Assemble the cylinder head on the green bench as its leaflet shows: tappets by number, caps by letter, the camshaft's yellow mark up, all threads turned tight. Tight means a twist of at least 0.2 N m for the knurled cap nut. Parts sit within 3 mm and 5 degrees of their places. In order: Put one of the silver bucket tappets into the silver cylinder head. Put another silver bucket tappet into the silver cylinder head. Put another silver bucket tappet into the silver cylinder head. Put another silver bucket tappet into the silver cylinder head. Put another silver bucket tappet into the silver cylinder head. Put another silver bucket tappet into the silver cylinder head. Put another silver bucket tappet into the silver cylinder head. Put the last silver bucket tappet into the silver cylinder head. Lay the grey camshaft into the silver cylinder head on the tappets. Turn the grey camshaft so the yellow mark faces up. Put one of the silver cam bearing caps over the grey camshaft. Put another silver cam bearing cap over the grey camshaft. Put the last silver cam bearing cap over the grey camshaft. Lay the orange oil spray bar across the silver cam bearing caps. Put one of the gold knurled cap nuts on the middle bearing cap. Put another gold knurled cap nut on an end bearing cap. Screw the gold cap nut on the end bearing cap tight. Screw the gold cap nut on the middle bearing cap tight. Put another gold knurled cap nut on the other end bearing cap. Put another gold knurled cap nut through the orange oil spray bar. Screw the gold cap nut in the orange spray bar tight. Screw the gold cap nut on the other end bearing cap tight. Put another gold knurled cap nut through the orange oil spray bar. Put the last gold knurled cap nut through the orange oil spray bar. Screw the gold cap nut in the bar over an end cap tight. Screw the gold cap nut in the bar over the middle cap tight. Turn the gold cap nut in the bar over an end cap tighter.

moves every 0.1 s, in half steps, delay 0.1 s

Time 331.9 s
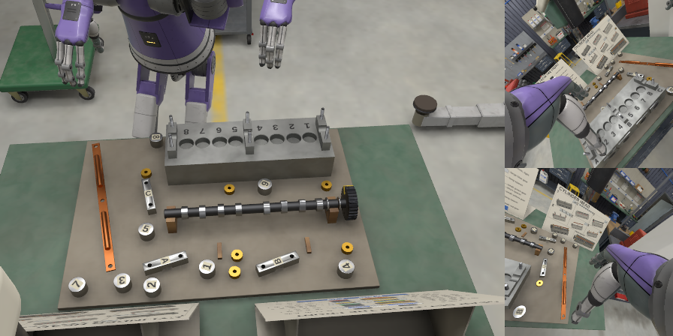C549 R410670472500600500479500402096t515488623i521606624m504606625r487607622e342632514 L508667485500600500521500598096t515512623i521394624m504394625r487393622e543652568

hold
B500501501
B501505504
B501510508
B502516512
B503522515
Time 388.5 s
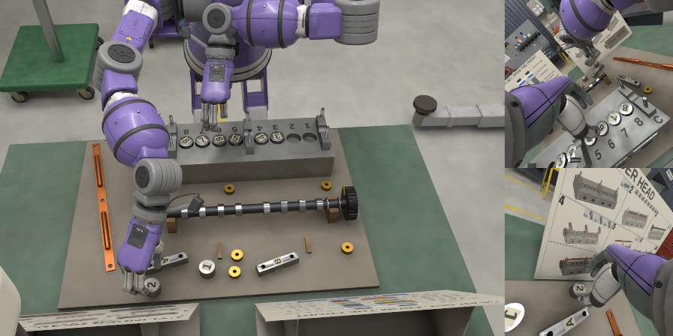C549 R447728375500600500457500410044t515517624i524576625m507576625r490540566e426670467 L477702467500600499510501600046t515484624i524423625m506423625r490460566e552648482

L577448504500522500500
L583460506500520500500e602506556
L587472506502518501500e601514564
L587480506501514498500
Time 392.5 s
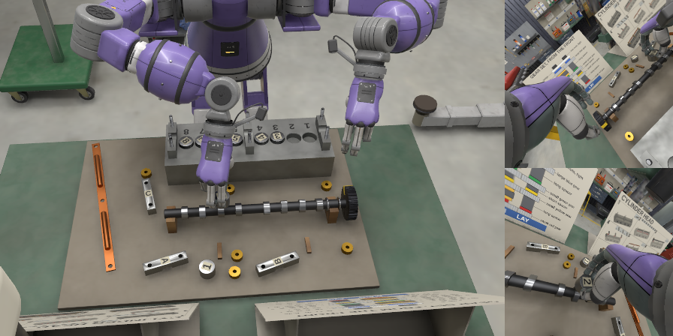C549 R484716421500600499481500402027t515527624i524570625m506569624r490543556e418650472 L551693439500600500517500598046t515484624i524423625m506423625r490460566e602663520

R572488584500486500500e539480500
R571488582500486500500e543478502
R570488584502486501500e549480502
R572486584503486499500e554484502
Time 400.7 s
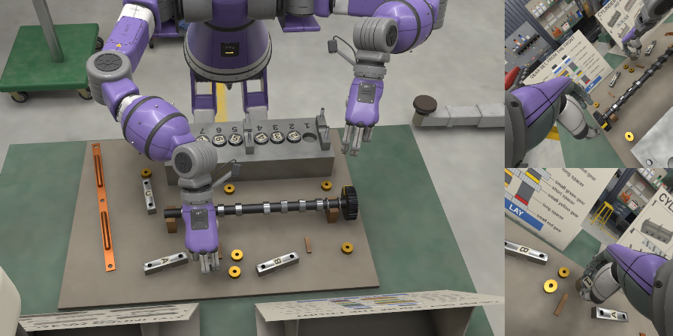C549 R478729390501600500509500400027t516527624i524569625m507569625r490540559e421676467 L551693439500600500517500598046t515484624i524423625m506423625r490460566e602663520

R555456577e495462502
R559460583
R559464583r500501499
R561464584
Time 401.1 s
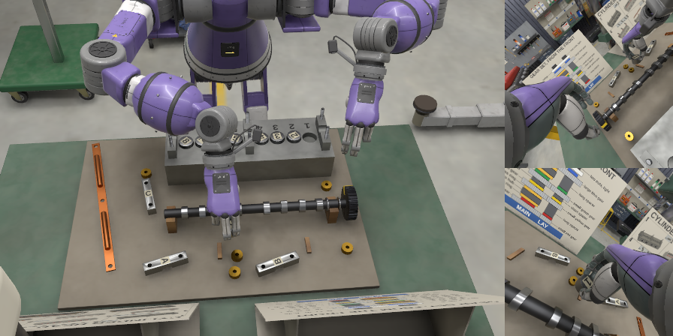C549 R489720406500600499508499400027t516527624i524569625m507569625r490541557e419669468 L551694439500600500517500598046t515484624i524423625m506423625r490460566e602664520

R565472586
R564478587r499501499e537476497
R564480587e543474497
R562480587
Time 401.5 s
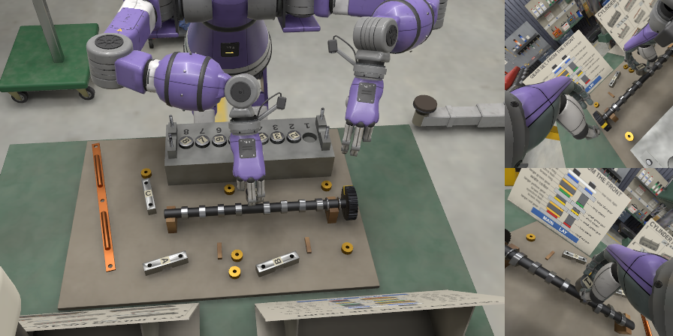C549 R501715424500600499508499400027t516527624i524569625m507569625r490542556e424665467 L551693439500600500517500598046t515484624i524423625m506423625r490460566e602664520

R564482587
R564480587
R562482587e560480503
R560482586e563476506
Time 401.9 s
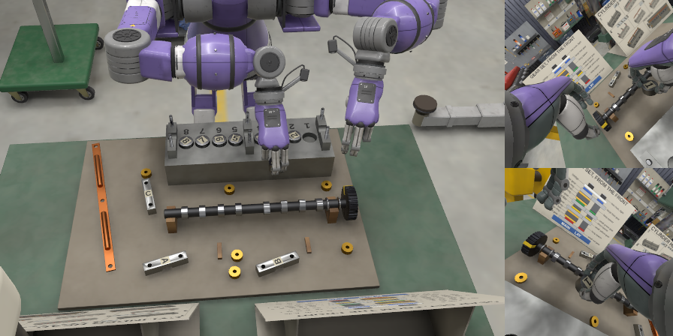C549 R514711442501600500508500400027t516527624i524569625m507569625r489543556e434661467 L551693439500600500517500598046t515484624i524423625m506423625r490460566e602663520

R562480587
R564482587
R563482585
R557500578
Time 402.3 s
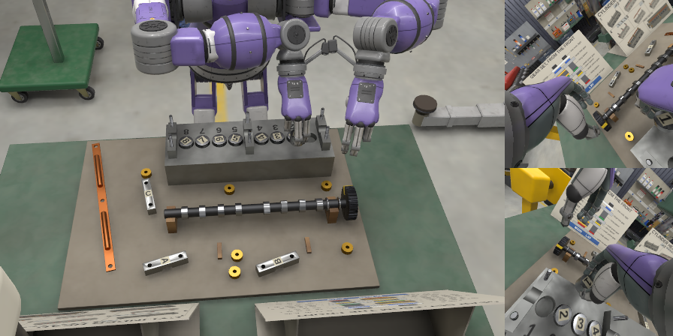C549 R527707460500600500508500400027t516527624i524569625m507569625r489543556e448657469 L551693439500600500517500598046t515484624i524423625m506423625r490460566e602664520

R549516568
R531536544e547514512
R512548516e521520503
R502540501e505518498
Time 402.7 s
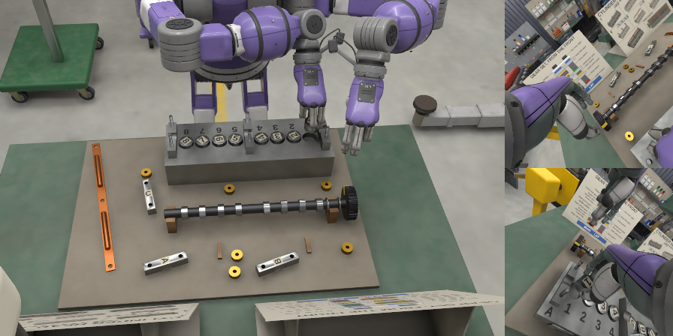C549 R535712472500600500508500400027t516527624i524569625m507569625r489543556e461658472 L551693439500600500517500598046t515484624i524423625m506423625r490460566e602664520

R498522499e501510498
hold
R500502500
hold
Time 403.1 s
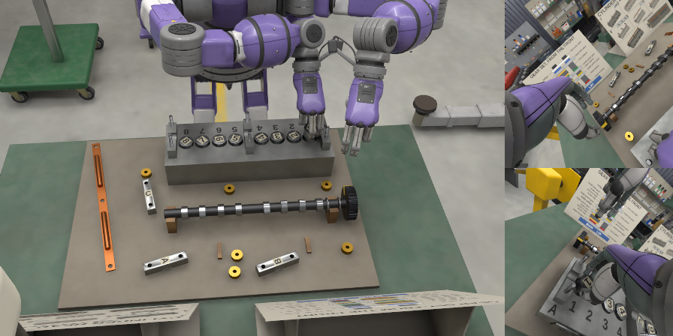C549 R535716472500600500508500400027t516527624i524569625m507569625r489543556e462660472 L551693439500600500517500598046t515484624i524423625m506423625r490460566e602664520

hold
R499502502
R499506502
R499514502
R499520502
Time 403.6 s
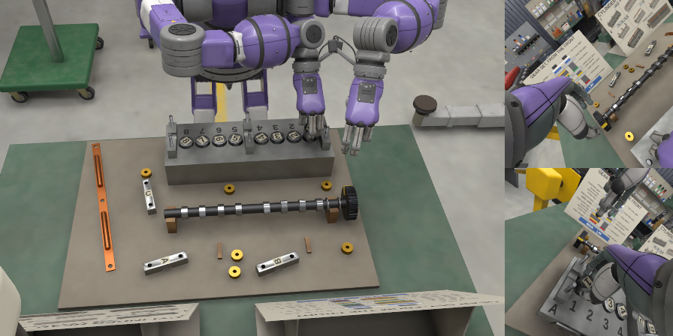C549 R535717472500600500508500400027t516527624i524569625m507569625r489543556e462660472 L551693439500600500517500598046t515484624i524423625m506423625r490460566e602664520

R499522502
R500520500t501516496i499492498m499492497
R500514500t500505499i500497499m500497499
Rt500499500i500501500m500501500
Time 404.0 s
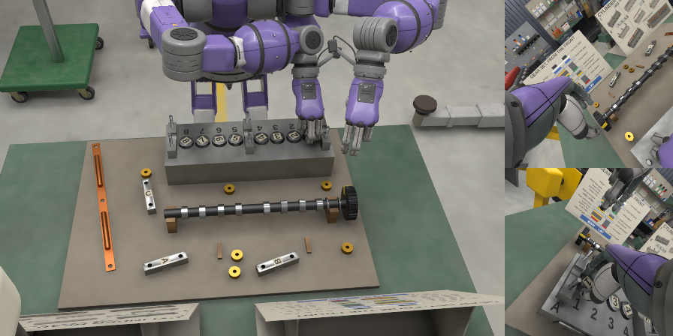C549 R535721472500600500509500400027t516526624i524569625m506569625r489543556e462663472 L551693439500600500517500598046t515484624i524423625m506423625r490460566e602664520

R500500500t500499500
Rt500499500i500502500m500502500
Rt500498500i500503500m500502500
Rt500497500i500503500m500503500
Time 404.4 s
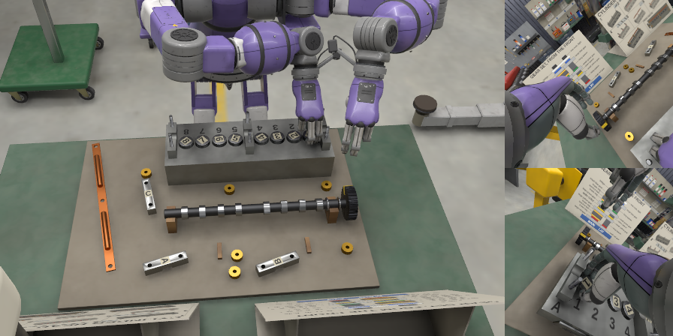C549 R535722472500600500509500400032t515524624i524571625m506571625r489543556e462663471 L551693439500600500517500598046t515484624i524423625m506423625r490460566e602664520

hold
Rt500497500r500498504
Rr501497506
R500496500r501498507
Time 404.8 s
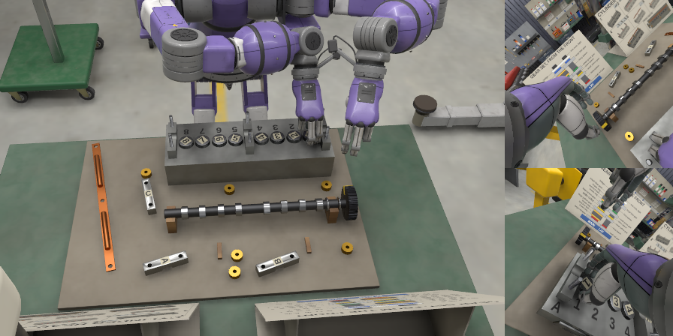C549 R535722472500600500509500400037t515521624i524573625m506574625r489541558e462663471 L551693439500600500517500598046t515484624i524423625m506423625r490460566e602664520

R500480500r500500506
R500456500r500500504
R496426498e491454505
R487410494e483422514
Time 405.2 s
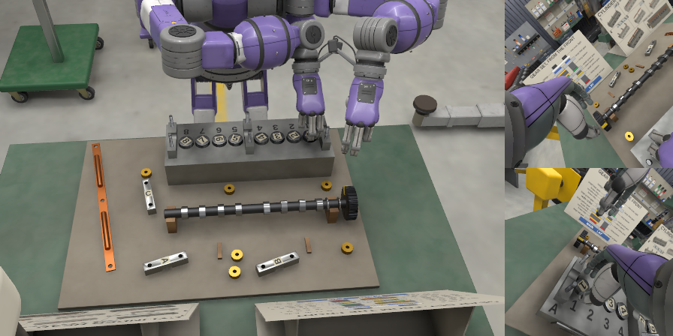C549 R535716472500600500508500400038t515520624i524574625m506574625r490540565e462661472 L551693439500600500517500598046t515484624i524423625m506423625r490460566e602664520

R455426482500496500500e446434502
R422458468500494500500e413464490
R400480458500494500500
R397486456500492500500
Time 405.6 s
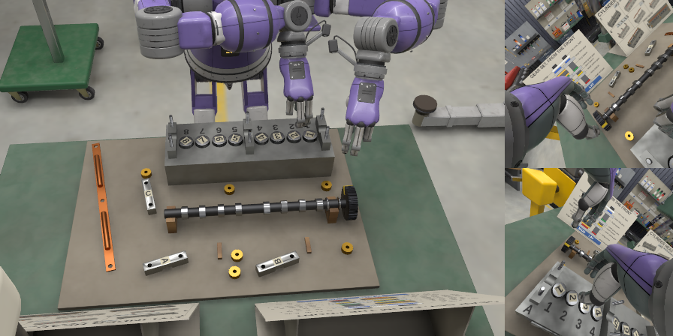C549 R524703467501600500511500401038t515520624i524574625m506574625r490540566e451650472 L551694439500600500517500598046t515484624i524423625m506423625r490460566e602664520

R398490459502492501500
R398492459501494503500
R398490459499494502500e382506515
R396490458500492500500e383518522
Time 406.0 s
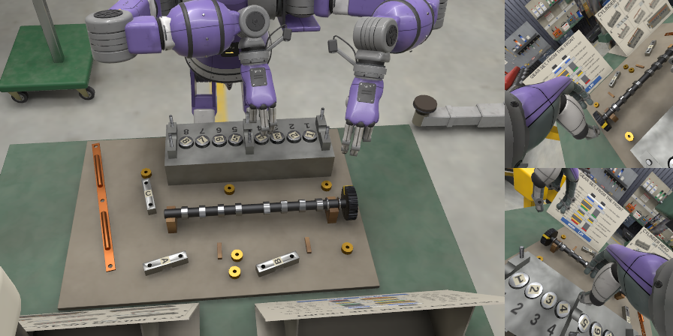C549 R503700459500600500516500401038t515520624i524574625m506574625r490540566e427651470 L551693439500600500517500598046t515484624i524423625m506423625r490460566e602664520

R396490458502492501500e384524530
R396490458502494501500
R397488456499494502500
R398490459499492502500
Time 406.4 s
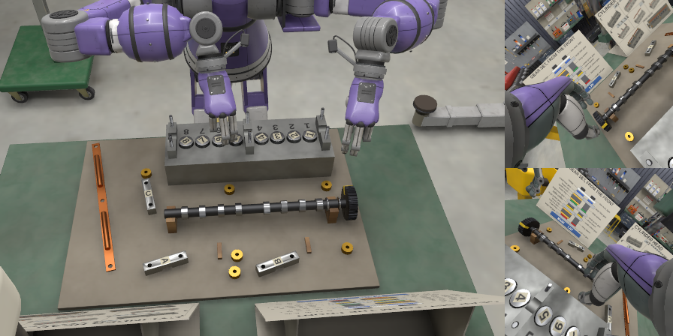C549 R481698450501600500521500402038t515520624i524574625m506574625r490540566e402655476 L551693439500600500517500598046t515484624i524423625m506423625r490460566e602663520

R398492459500492500500
R396490458500494500500
R396490458500494500500e432518560
R399490457500494500500e441512559
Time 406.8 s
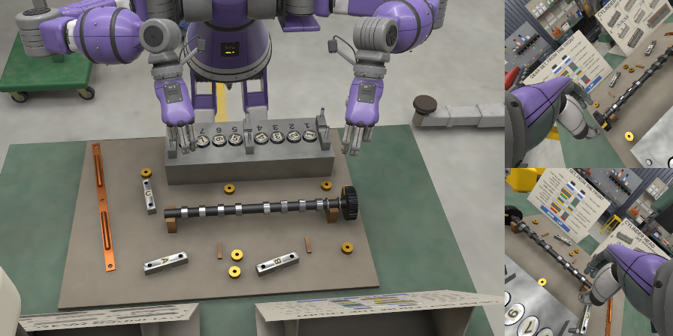C549 R460696441500600500527500404038t515520624i524574625m506574625r490540566e384661487 L551693439500600500517500598046t515484624i524423625m506423625r490460566e602663520

R399490457500492500500
R401490461499492502500
R420492469
R443494477500498500500
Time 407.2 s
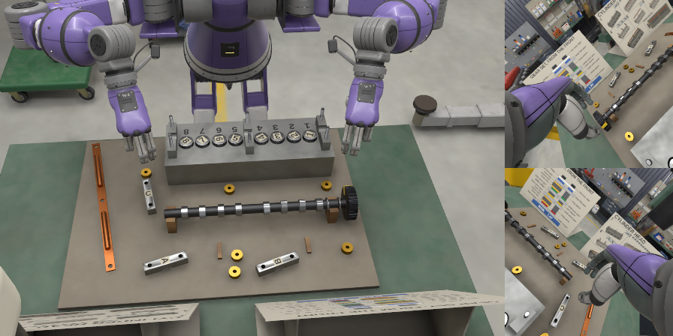C549 R439694432500600500532500405038t515520624i524574625m506574625r490540566e373664498 L551693439500600500517500598046t515484624i524423625m506423625r490460566e602664520

R471496487500498500500
hold
hold
hold
B497500501
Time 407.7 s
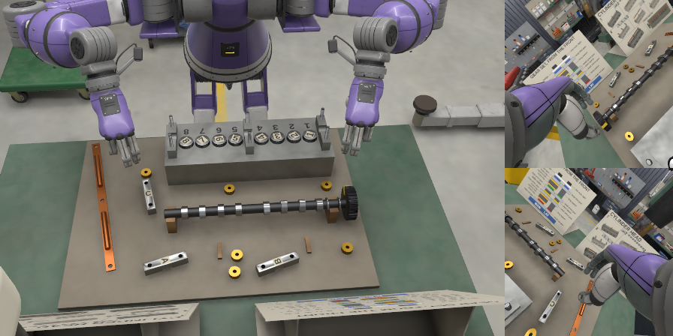C549 R434693430500600500533500406038t515520624i524574625m506574625r490540566e371665501 L551693439500600500517500598046t515484624i524423625m506423625r490460566e602664520

B490498502
B485497503
B487498502
hold
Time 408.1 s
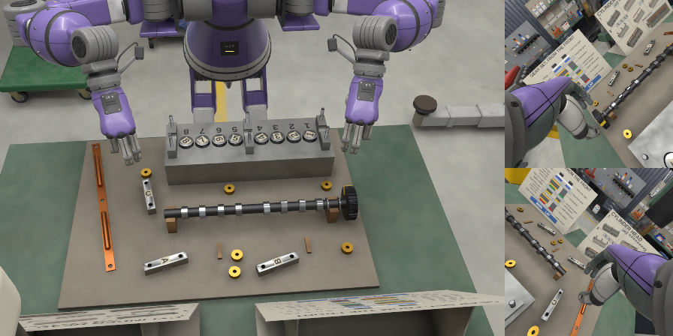C549 R434694433500600500533500406038t515520624i524574625m506574625r490540566e370665503 L551694442500600500517500599046t515484624i524423625m506423625r490460566e601664523

hold
hold
hold
hold
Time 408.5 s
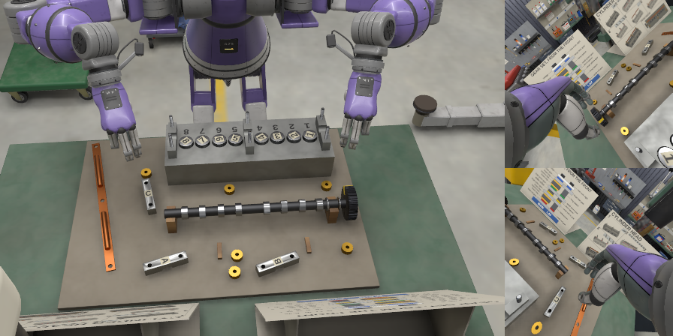C549 R434694434500600500533500406038t515520624i524574625m506574625r490540566e370665505 L551694444500600500517500599046t515484624i524423625m506423625r490460566e601664525

hold
hold
R516510494498502499500t500501500i500499500m500499500 L492514490498496499500t500499500i500501500m500501500
R534522489498506499500t500503500m500498500 L482528481497494501500t500495500i500505500m500505500
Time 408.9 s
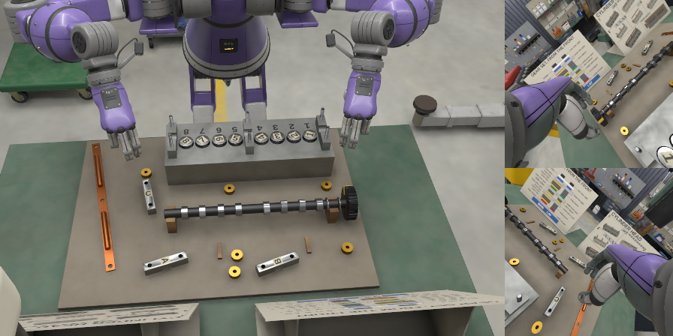C549 R434693434500600500533500406038t515520624i524574625m506574625r490540566e370665505 L551693444500600500517500599046t515484624i524423625m506423625r490460566e601664525

R555538481496510498500t500510498i499495499m500495498r500501499 L468548468495490502500
R571548473494512499500t500503500i499498500m500498500r500500501 L462562457493484501500t500495500i500504500m500504500
R581556471494514499500t500509498i499495499m500495499r500500499 L454572451491482500500
R583556472494514499500t500496501i500501501m500501501r500500501 L452574450491482500500t501490498i499505499m500505498r500500498
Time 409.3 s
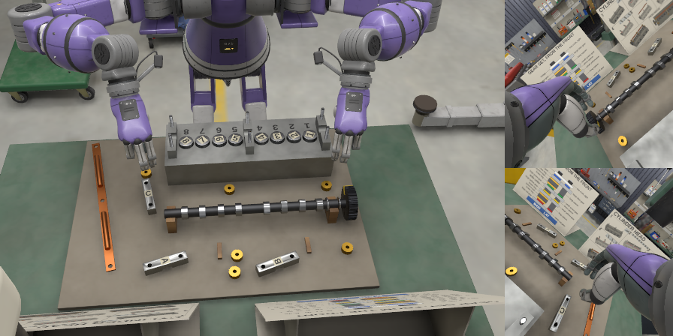C549 R444700431501600497527497404028t515527623i523570625m506570624r490540565e376666498 L545702438500600497509503600037t515479624i524428625m506428625r490460566e598666519

R586558471493514497500e561512442 L451574449491482500500t500499500i500501500m500501500r500501500e464522444
R586558471492514499500 L455570453491484500500t500493499i500504499m500504499r500500499e462522448
R580556473492514499500 L465554465491488500500t499504501i500498501m500498501r500500501
R578554474492514499500 L476540476494490499500
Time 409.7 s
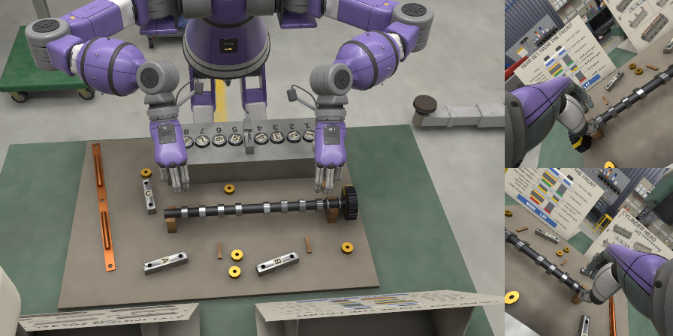C549 R462712424501600493517493402032t515524624i523571626m506571625r490540566e388669486 L536717427500600491497509600029t516474624i524431625m506430625r490460565e591670508

R564542479494512499500t500499500 L489520486
R546528486496508500500 Li500499500
R523516493
R507506499498502499500
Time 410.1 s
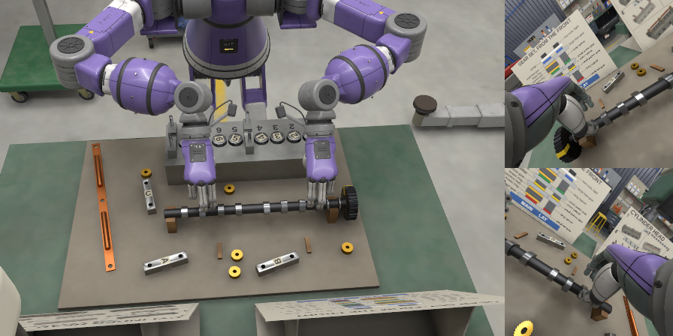C549 R475721420501599489509489401033t515523624i523571626m506571625r490540566e401674478 L533723424501599489492512599033t515477624i523429626m506429625r490460566e588673504

hold
hold
R500512500 L500514500
R498526499 L500528500
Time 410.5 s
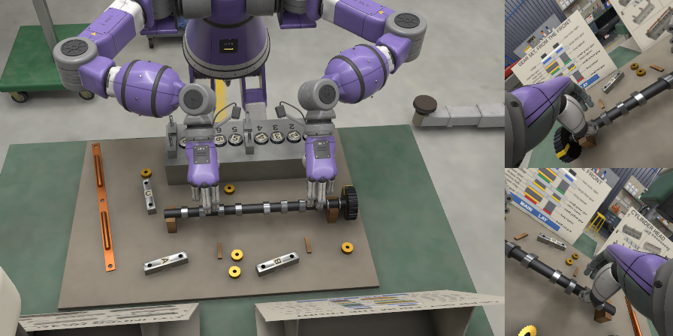C549 R476722420501599488508488401033t515522624i523571626m506571625r490540566e402675477 L532722424501599488492512599033t515477624i523429626m506429625r490460566e588673504

R498538499e500512500 L499540502
R500540500 L499540502
R502534501 L500536500
R499528502 L500528500
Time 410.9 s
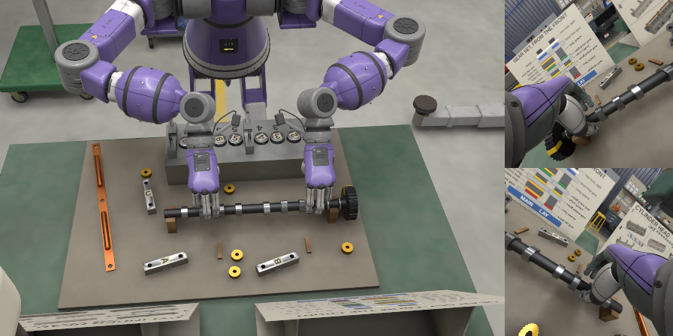C549 R476728420501599488508488401033t515522624i523571626m506571625r490540566e402677477 L532729424501599488492512599033t515477624i523429626m506429625r490460566e588677503

R500516500 L500516500
hold
R500500500
Rt500502500i500496500m500497500 Lt500497500i500503500m500502500
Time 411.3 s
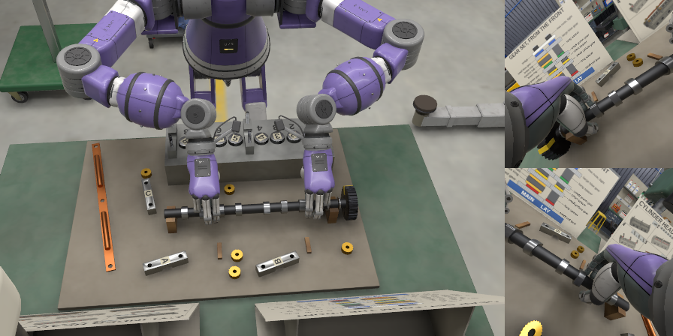C549 R476732420501599488508488401033t515522624i523571626m506571625r490540566e403679477 L532733424501599488493512599033t515477624i523429626m506429625r490460566e587679503

Rt500508500i500494500m500492500 Lt500495500i500505500m500505500
Rt500510500i500494500m500495500 Li500505500
Rt500504500i500493499m500501499 Lt500496500i500506500m500505500
Rt500503500m500503499 Lt500496500i500506500m500505500
